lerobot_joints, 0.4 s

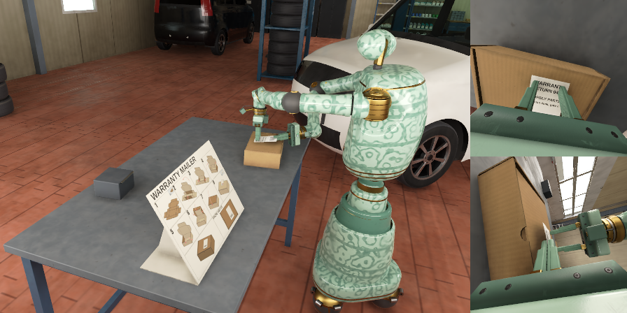R joints 80 26 -124 113 -18 -78 54, 486 8 897, 81 57 -13, 14 2 99, 0. L joints 95 5 -100 58 121 -96 90, 575 29 898, -1 1 -100, 14 -99 -1, 40. Torso joints 305. Base. Camera 174 1667 1571, 27 -86 -43, -95 -32 4
{"right_j1.pos": 80.1, "right_j2.pos": 25.6, "right_j3.pos": -124.0, "right_j4.pos": 113.1, "right_j5.pos": -18.4, "right_j6.pos": -78.3, "right_j7.pos": 54.4, "right_grip.pos": 0, "left_j1.pos": 94.5, "left_j2.pos": 4.8, "left_j3.pos": -99.5, "left_j4.pos": 58.1, "left_j5.pos": 121.3, "left_j6.pos": -96.1, "left_j7.pos": 90.3, "left_grip.pos": 37, "t1.pos": 305.4, "forward.pos": 0.0, "left.pos": 0.0, "turn_left.pos": 0.0}

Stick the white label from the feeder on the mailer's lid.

{"right_j1.pos": 80.4, "right_j2.pos": 25.7, "right_j3.pos": -124.2, "right_j4.pos": 113.0, "right_j5.pos": -18.7, "right_j6.pos": -77.8, "right_j7.pos": 54.5, "right_grip.pos": 0, "left_j1.pos": 93.2, "left_j2.pos": 4.3, "left_j3.pos": -99.6, "left_j4.pos": 56.9, "left_j5.pos": 119.7, "left_j6.pos": -94.8, "left_j7.pos": 89.2, "left_grip.pos": 37, "t1.pos": 305.3, "forward.pos": -0.1, "left.pos": -0.2, "turn_left.pos": 0.0}
